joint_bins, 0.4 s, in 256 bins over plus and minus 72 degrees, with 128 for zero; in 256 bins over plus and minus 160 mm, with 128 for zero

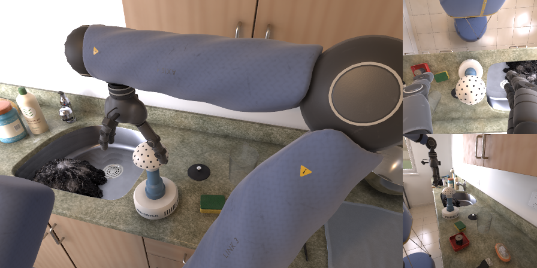R joints 162 26 -110 120 -68 62 102, 455 -43 1270, 0 0 -100, 13 99 0, 152, tips 0 -92 176, 15 91 178, -15 91 178. Torso joints 527. Camera -21 -344 1748, 77 17 -62, 24 -97 2

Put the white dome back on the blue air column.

128 129 131 130 128 129 131 255 128 128 128 128 128 128 128 128 128 128
